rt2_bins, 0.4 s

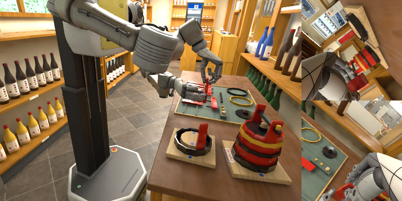R 572 65 1018, -1 -5 -100, 98 19 -2, 7, tips 16 37 134, 26 59 136, 7 60 136, -11 44 71. L 560 59 951, 98 17 0, -17 98 0, 27, tips 15 -30 134, 26 -73 135, 7 -72 135, -11 -47 60. Base. Camera 642 -735 1267, -36 83 -43, 91 42 4

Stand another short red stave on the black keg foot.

0 128 128 128 128 128 128 255 129 135 126 127 124 126 128 124 126 128 128 125 128 128 128 128 128 128 182 130 138 130 129 123 129 128 122 129 128 128 128 128 128 128
